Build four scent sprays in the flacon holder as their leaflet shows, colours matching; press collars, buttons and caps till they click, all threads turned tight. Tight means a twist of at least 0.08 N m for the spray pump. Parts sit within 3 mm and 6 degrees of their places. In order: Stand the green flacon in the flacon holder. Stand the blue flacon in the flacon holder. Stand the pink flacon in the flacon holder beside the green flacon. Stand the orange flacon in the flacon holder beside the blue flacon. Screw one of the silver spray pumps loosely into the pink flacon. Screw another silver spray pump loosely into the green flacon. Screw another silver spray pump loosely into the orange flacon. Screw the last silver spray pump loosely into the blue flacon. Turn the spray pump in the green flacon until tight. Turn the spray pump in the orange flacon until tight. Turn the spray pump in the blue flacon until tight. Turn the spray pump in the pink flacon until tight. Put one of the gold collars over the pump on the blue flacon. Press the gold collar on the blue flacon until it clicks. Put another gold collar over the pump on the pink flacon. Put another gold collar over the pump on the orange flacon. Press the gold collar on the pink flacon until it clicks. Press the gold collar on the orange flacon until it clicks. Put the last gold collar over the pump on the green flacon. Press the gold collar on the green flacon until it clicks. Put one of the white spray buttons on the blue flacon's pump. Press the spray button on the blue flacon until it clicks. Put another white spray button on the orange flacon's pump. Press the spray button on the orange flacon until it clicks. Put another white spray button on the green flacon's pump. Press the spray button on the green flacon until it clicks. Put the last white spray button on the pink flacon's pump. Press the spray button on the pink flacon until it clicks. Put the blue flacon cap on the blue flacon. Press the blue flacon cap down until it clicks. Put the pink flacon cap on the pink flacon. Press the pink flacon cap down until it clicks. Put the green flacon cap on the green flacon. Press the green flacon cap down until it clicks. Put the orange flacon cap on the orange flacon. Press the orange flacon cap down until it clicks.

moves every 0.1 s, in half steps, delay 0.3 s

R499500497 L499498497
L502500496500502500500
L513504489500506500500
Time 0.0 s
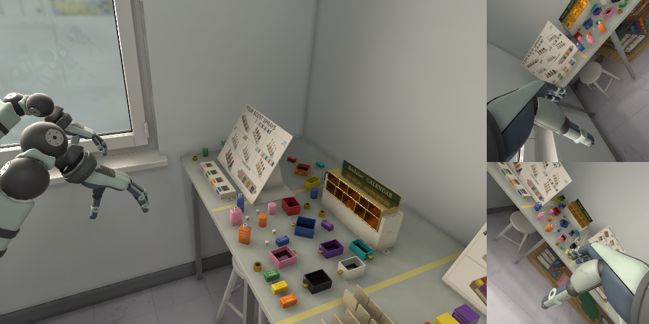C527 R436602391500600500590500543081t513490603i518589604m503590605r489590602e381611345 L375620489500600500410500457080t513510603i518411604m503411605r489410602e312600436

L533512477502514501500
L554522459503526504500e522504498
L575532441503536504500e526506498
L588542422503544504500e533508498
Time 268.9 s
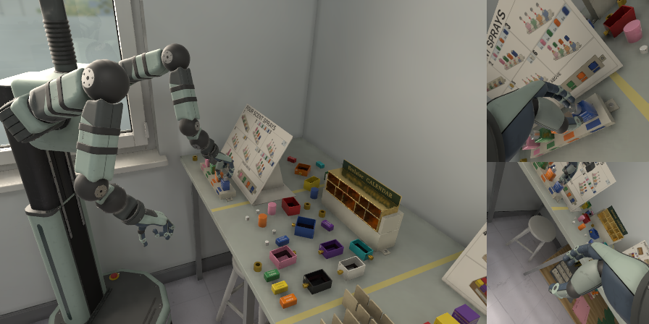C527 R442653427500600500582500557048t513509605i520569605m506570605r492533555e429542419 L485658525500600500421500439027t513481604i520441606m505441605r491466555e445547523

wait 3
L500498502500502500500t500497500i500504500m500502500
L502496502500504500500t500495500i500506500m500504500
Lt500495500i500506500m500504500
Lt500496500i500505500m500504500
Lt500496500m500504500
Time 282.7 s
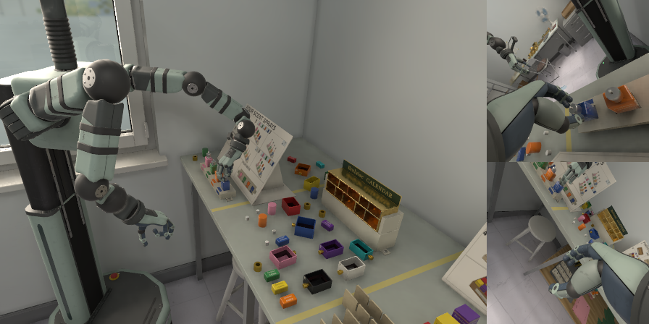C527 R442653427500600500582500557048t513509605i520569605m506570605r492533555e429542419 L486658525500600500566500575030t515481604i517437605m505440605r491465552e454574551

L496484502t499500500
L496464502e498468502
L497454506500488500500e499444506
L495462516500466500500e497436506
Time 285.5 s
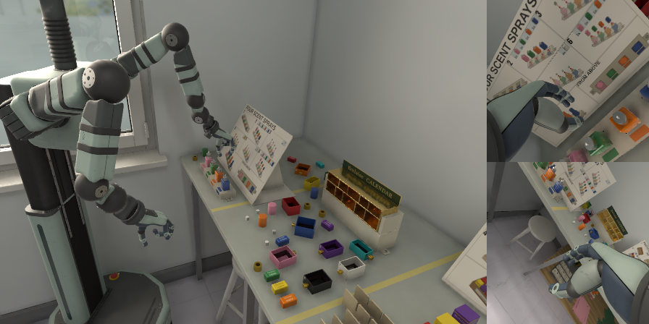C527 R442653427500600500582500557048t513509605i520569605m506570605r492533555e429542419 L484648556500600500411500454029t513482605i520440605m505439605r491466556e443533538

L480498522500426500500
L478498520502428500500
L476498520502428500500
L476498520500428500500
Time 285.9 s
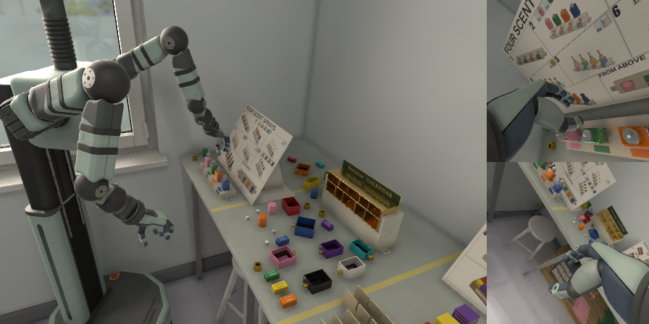C527 R442653427500600500582500557048t513509605i520569605m506570605r492533555e429542419 L481647560500600500448500415029t513482605i520440605m505439605r491466556e443535533

L476498520500428500500e509514513
L473498518500428500500e509514513
L473496518500428500500e512514523
L473496518500428500500
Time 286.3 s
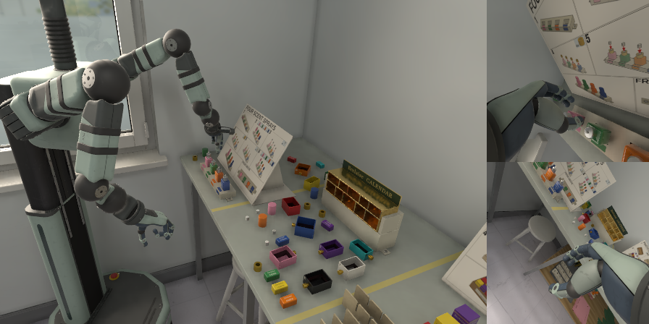C527 R442653427500600500582500557048t513509605i520569605m506570605r492533555e429542419 L475647565500600500505500400029t513482605i520440605m505439605r491466556e445538535

L474498520500428500500
L474498520500430500500
L475498518500430500500
L475498518500430500500
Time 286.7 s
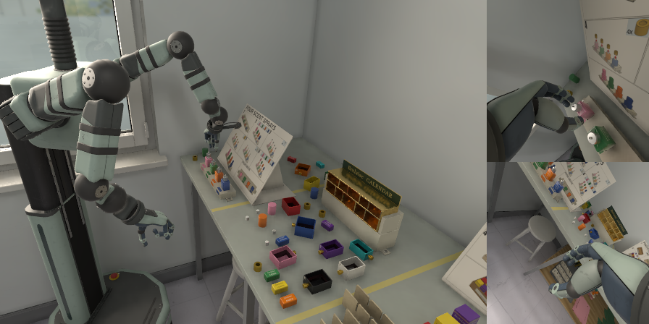C527 R442653427500600500582500557048t513509605i520569605m506570605r492533555e429542419 L470646568500600500555500416029t513482605i520440605m505439605r491466556e447540542

L477504516500440500500
L483510512500458500500
L490510505500476500500
L494504501
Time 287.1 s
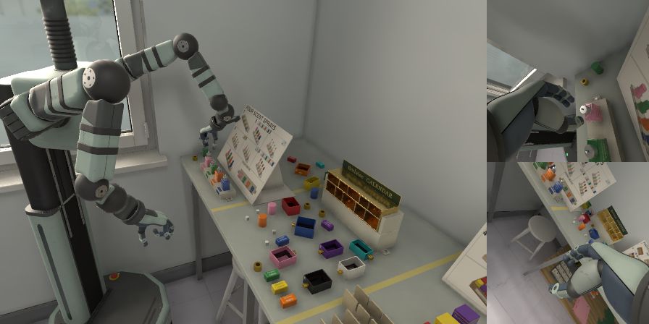C527 R442653427500600500582500557048t513509605i520569605m506570605r492533555e429542419 L465647572500600500588500452029t513482605i520440605m505439605r491466556e448542555

L496500500500498500500
hold
hold
L498500500
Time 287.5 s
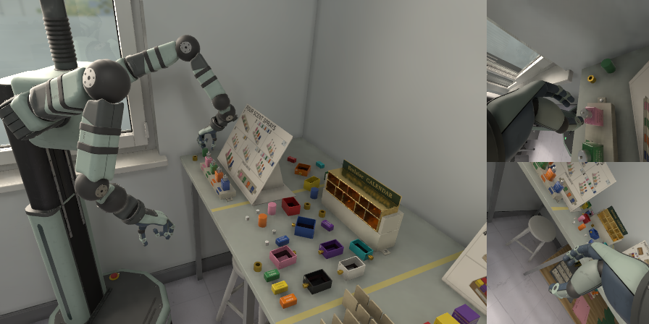C527 R442653427500600500582500557048t513509605i520569605m506570605r492533555e429542419 L464648573499600500592501462029t513482605i520440605m505439605r491466556e449544558

hold
hold
L500500500
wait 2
L498502500
L500516498
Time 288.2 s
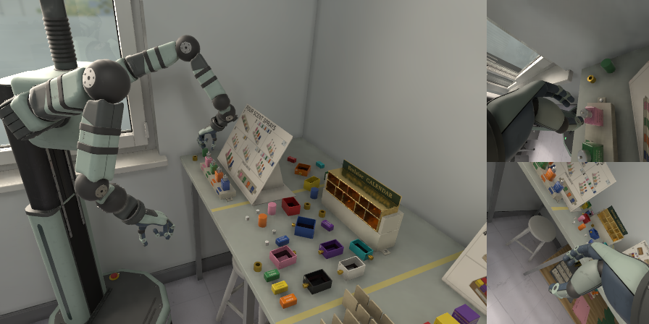C527 R442653427500600500582500557048t513509605i520569605m506570605r492533555e429542419 L465648573499600500592501462029t513482605i520440605m505439605r491466556e449544558

L500532496
L500538498
L500534500
L498520500
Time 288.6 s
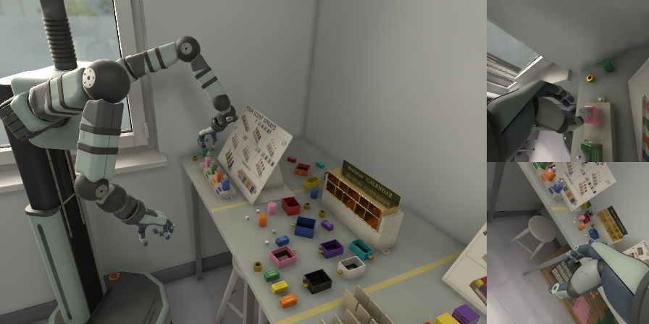C527 R442653427500600500582500557048t513509605i520569605m506570605r492533555e429542419 L465651572500600500592501462029t513482605i520440605m505439605r491466556e450547557

hold
hold
hold
hold
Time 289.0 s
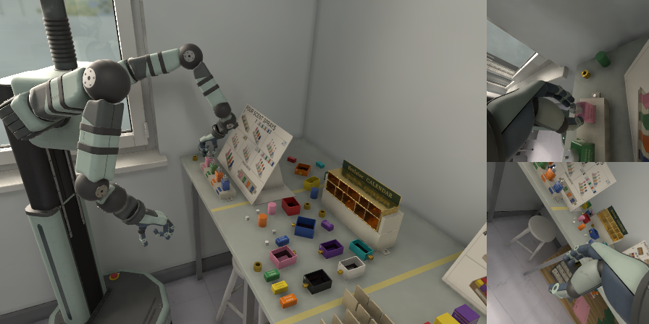C527 R443653427500600500582500557048t513509605i520569605m506570605r492533555e429542419 L465657572499600500592501462029t513482605i520440605m505439605r491466556e451551557

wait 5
L496498502500502500500t500496500i500504500m500503500
L496498502500504500500t500495500i500505500m500506500
L496498502t500495500i500505500m500504500
L496498500t500495500i500505500m500504500
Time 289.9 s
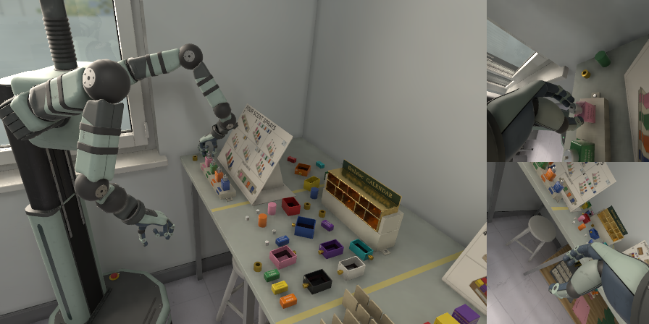C527 R442653427500600500582500557048t513509605i520569605m506570605r492533555e429542419 L465657572499600500592501462029t513482605i520440605m505440605r491466556e451551557

Lt500496500i500504500m500504500
Lt500499500i500501500m500501500
Lt500492497i500505498m500503498r500500499
L498500500500504500500t501485494i499508497m500505497r500500497
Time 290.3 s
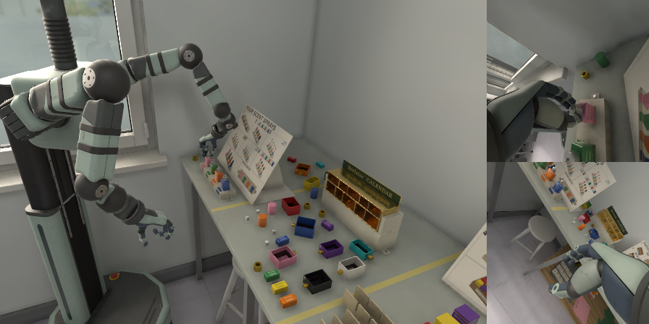C527 R442653427500600500582500557048t513509605i520569605m506570605r492533555e429542419 L465656572499600501592501460017t513476605i520446606m505445605r491466556e451551557

L498500500500524500500t501489497i499506498m500504499
L496498500500548500500t501489497i499507498m500504499
L496498500500572500500t501488496i499509497m500505499r500500498
L496498500500588498500t501487496r500500498
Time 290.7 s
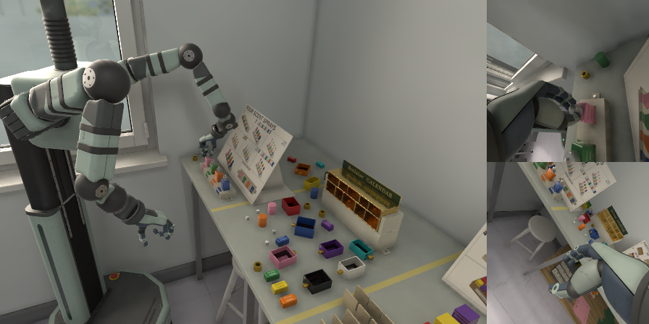C527 R442653427500600500582500557048t513509605i520569605m506570605r492533555e429542419 L465657572499600500591501458012t513472603i520447605m505448604r491466554e451551556

L498498502498596500500r500500498
L496498502500598500500r500500498
L496498502500598500500
L498498502500596500500r500499498
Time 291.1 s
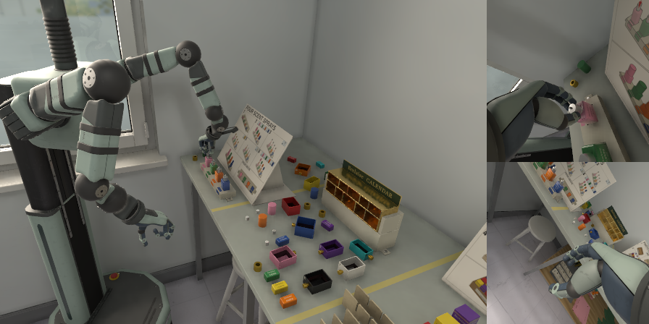C527 R442653427500600500582500557048t513509605i520569605m506570605r492533555e429542419 L465657572500600500555500417011t513473604i521448605m505449604r491466551e450546545

L498500502500598498500t502487496
L498500502500596498500r500499498
L498498502498598500500t502486495i498510497m499505497
L498498502498594500500t501487496i498509498m499505498r500499499e503496532
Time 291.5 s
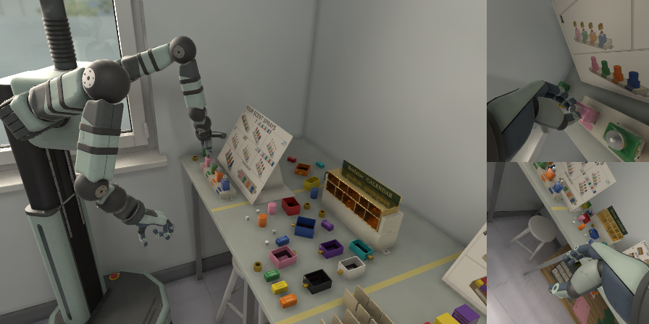C527 R442653427500600500582500557048t513509605i520569605m506570605r492533555e429542419 L464656573499600501487500401011t513473604i521448605m505449604r491466549e448543537

L498498502500582498500t501486495i498510497e503496538
L500498502500570498500r500499499e501494556
L500500500498564498500t501485495
L498500500500560500500i498511496
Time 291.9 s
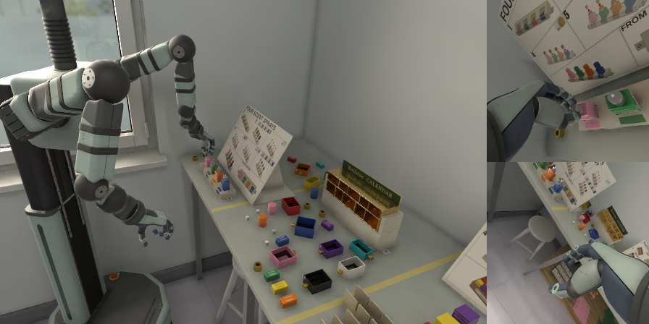C527 R442653427500600500582500557048t513509605i520569605m506570605r492533555e429542419 L464657573499600500427500431011t514473604i520448606m505450604r491465547e448542542

L498498502500560500500t501482494i498512496m500506498e492500593
L500498500500560500500t502480492i497513495m500507497
L500498500498566498500
L500500500498574498500t502481493
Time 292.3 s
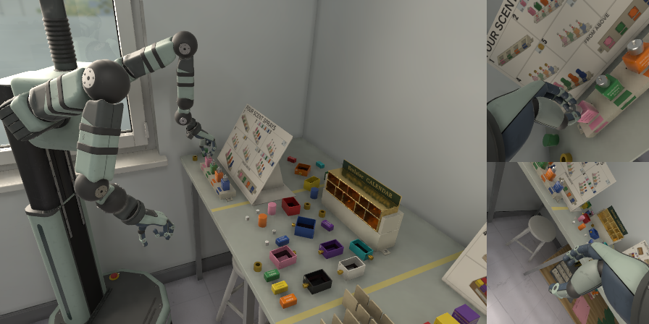C527 R442653427500600500582500557048t513509605i520569605m506570605r492533555e429542419 L464657573500600500405500470011t513472604i521448605m504450604r491464547e447540560

L500500500500582498500t502482493i498513495m500506497
L500500498500590500500t501485495i499511496m501505498
L500500498500596500500t501483494i498512496
L500500498500598500500t501486495i498510496m500504498
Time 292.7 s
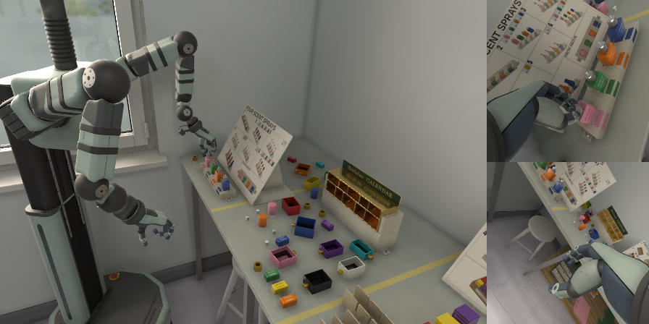C527 R442653427500600500582500557048t513509605i520569605m506570605r492533555e429542419 L464657574500600500402500518011t514472604i519448605m504450604r491464547e444544575

L500500498500600500500t500489497i498509497m500502499
L498498498500598500500t500490497i499508497
L498498498498598500500t500488496i499509497m500503499
L498498496498598500500t500487496
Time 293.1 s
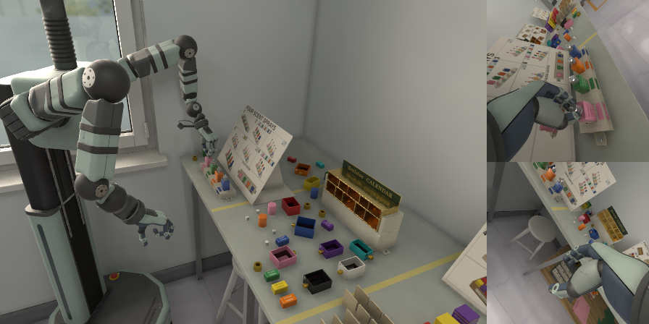C527 R442653427500600500582500557048t513509605i520569605m506570605r492533555e429542419 L465657574500600500436500577011t514472604i520448605m505450604r491464547e445549578

L496500496500598500500i498509497m500504498
L496500496500596500500t501487495i498510497e513530483
L496498496500596500500
L498498498500598500500e515524465
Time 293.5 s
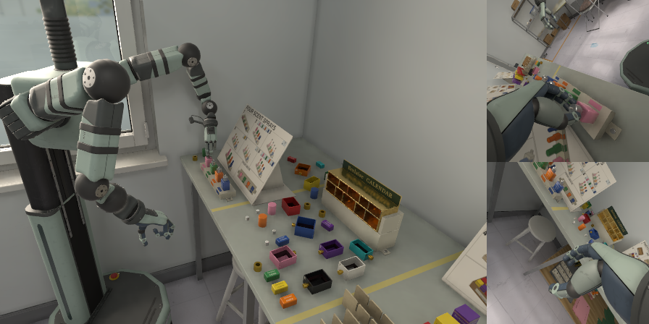C527 R442653427500600500582500557048t513509605i520569605m506570605r492533555e429542419 L465657574500600500503500600011t513473604i520448605m505449604r491464547e448556574

L496498496500594500500
L496498496500580500500
L496498496500560500500
L496498498502532500500
